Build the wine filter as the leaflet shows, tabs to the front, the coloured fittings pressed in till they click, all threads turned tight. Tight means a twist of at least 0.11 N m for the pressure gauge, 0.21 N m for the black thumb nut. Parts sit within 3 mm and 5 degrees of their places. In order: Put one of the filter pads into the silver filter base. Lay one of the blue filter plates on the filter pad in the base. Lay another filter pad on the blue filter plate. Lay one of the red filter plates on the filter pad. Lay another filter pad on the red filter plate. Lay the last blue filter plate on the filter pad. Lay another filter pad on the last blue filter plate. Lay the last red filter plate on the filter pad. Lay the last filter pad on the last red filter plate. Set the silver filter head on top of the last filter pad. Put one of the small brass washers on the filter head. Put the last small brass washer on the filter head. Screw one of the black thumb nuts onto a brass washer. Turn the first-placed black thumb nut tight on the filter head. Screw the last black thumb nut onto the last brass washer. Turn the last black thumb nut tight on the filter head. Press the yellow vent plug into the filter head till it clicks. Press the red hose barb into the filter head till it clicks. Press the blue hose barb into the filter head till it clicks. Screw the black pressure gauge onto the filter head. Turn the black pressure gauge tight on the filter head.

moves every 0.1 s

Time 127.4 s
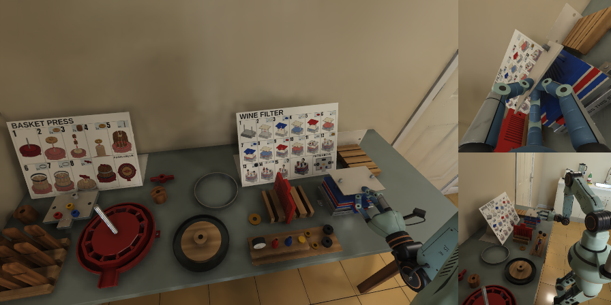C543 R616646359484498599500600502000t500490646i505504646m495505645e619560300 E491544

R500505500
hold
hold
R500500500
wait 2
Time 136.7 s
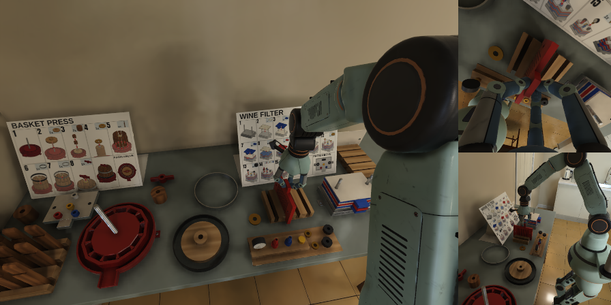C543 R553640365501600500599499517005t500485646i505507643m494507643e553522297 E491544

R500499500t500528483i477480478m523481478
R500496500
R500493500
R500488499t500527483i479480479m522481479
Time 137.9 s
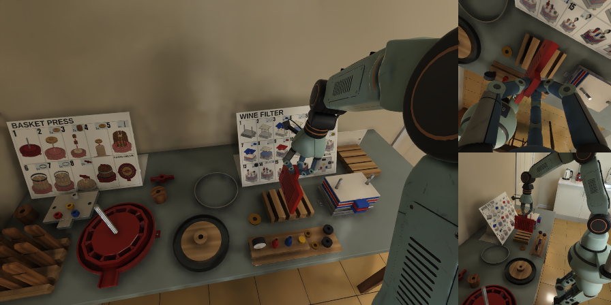C543 R557622364489599500599511506005t500485646i505506643m494506643e556517288 E491544

R526501495500516519500
R529502494501518522500
R531502494502519523500i482479481m519480481
R531503494504519523500
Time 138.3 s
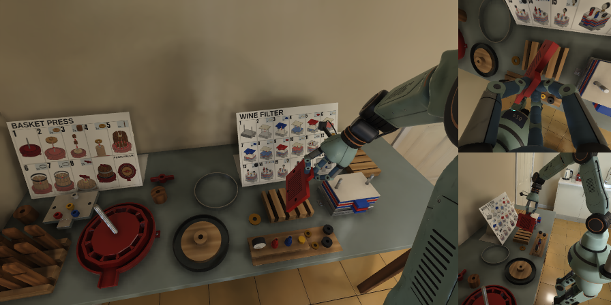C543 R569622362458590510588543480005t500485646i505506643m494506643e566517288 E491544

R531503494506519522500
R531503493508520522500
R530502494509520521500
R530503494511520520500i483479482m518480482
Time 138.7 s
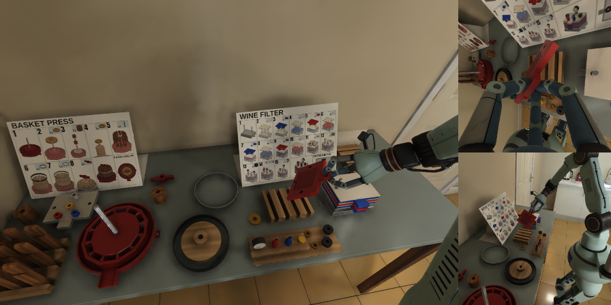C543 R582623360439570536561571465006t500484646i505506643m494506643e578520288 E491544

R530503494513520519500i482477480m523484479
R530504493514520518500
R529505493515520517500
R528506493516521515500
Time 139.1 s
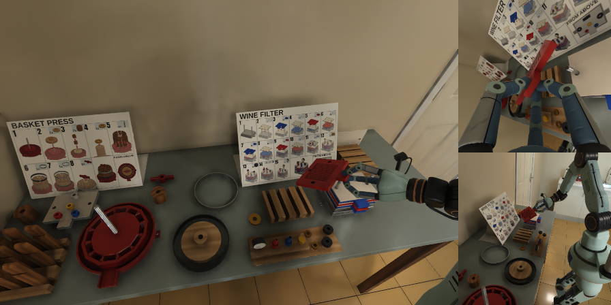C543 R596625357439543567529590469005t500484646i505506643m495507643e591525287 E491544

R529507493517521514500
R529510492517522512500i482477481m522484480
R528513492516523510500i483477481
R526515492515523508500
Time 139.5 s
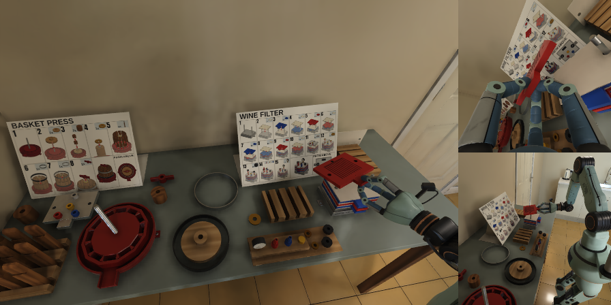C543 R609629354461515591506599487005t500484646i506506643m495507643e606535288 E491544

R523516493513520505500
R519516494510517503500
R513514496507513502500
R507509497504508501500t499527483i484477482m521484481
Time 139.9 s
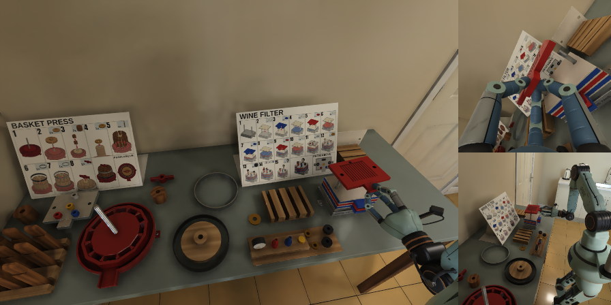C543 R617635352483501599500600499005t500484646i506506643m495507643e616547292 E491544

R503503499
R501500500501501500500
hold
hold
hold
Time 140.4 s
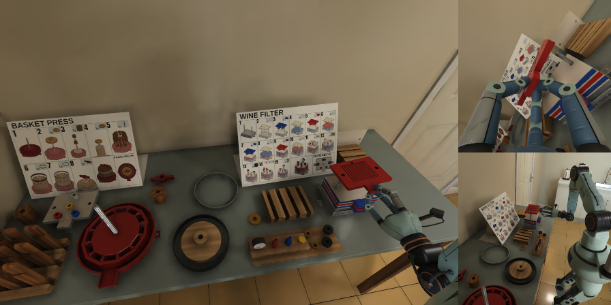C543 R617635352485500599500600500005t500484646i506506643m495507643e616548293 E491544

hold
Rt499527483i484477483
hold
hold
R500501500501500501500
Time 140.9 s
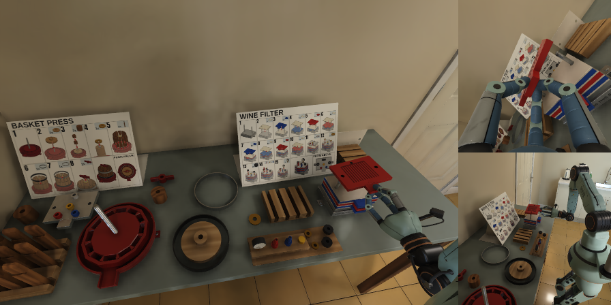C543 R617635352485500599500600500006t500484646i507505644m496507642e616548293 E491544

R500503500502500503500
R500505500502501504500t499527483i485477483m519484482
R500505500502501504500
R499505500502501504500
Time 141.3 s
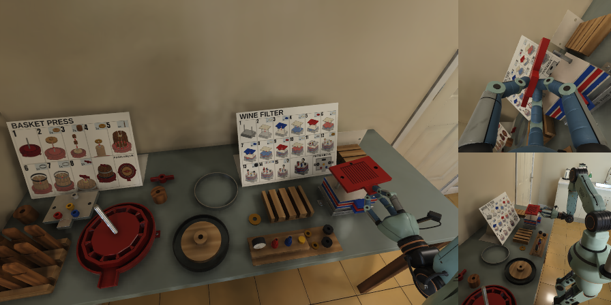C543 R617637352486497599495600503006t500484646i508505644m497507642e618552294 E491544

R499506500502502504500
R500506500502502504500
R500505500501501503500
R500505500t499527483i485477483m517486485
